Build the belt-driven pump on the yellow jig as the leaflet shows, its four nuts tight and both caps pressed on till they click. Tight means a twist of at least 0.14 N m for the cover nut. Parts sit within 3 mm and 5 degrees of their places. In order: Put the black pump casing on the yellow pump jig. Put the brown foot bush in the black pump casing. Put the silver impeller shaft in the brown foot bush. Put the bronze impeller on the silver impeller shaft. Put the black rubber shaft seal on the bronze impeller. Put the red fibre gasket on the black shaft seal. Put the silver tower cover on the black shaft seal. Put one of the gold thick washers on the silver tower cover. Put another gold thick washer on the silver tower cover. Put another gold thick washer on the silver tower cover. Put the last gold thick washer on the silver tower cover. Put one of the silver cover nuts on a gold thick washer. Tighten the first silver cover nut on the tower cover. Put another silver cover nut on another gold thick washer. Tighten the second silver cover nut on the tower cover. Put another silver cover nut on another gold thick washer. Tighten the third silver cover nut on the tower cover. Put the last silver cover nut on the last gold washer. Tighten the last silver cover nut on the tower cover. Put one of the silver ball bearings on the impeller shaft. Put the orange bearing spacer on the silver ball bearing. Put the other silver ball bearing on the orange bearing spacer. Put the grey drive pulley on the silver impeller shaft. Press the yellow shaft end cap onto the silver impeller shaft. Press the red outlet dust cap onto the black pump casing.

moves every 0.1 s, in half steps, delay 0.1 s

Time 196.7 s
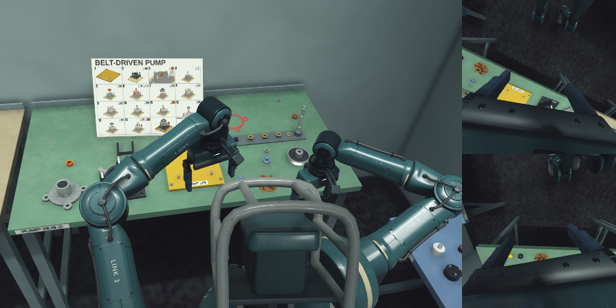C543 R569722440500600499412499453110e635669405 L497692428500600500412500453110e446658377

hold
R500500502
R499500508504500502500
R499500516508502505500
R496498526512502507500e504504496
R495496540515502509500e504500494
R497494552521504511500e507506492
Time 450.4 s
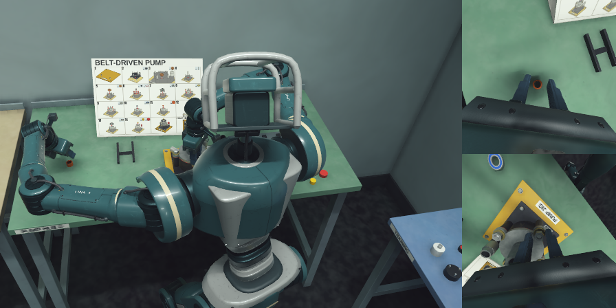C543 R484748504501600500473500404027e547682544 L369760516515587548596500470034e390704421

R500500500500470500500
hold
R500500500500500500481
hold
hold
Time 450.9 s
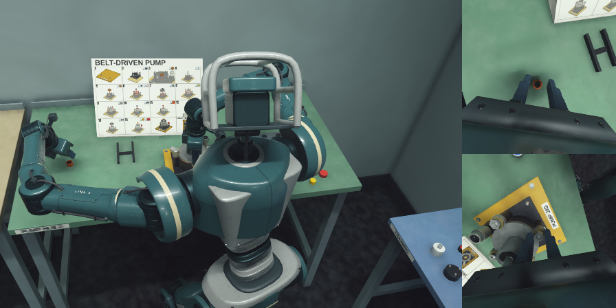C543 R484748504501600500496500400019e547683544 L369760516515587548596500470034e390704421

hold
R500500500500502500500
R500500500500536500500
R500500500500578500500
R500500500500602500500e500488498
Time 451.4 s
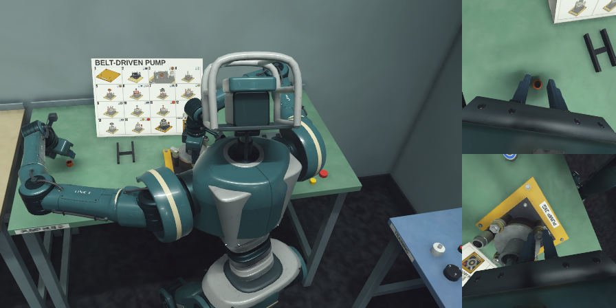C543 R484748504501600499478500402016e547682544 L369760516515587548596500470034e390704421

R500500502500608500500
R500500502500610500500
R500500502500610500500e500488498
R500500502500610500500
R502500502500610498500
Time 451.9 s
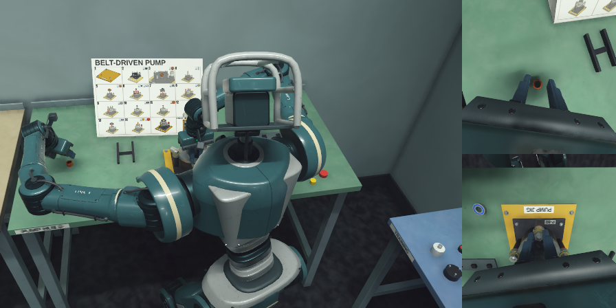C543 R483748504500600499410500456016e546680544 L369760516515587548596500470034e390704421

R502500502500610498500e499484496
R502500502500610498500
R502500502500608498500
R504500503500608498500
R504500503500610498500
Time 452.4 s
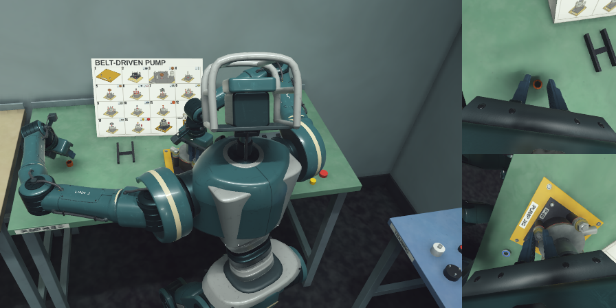C543 R483749504500600499420501561016e546677543 L368760516515587548596500470034e390704421

R504500503500610498500e501482496
R504500503500610498500
R504500501500610498500
R504500501500610498500
R504500501498608498500e497482493
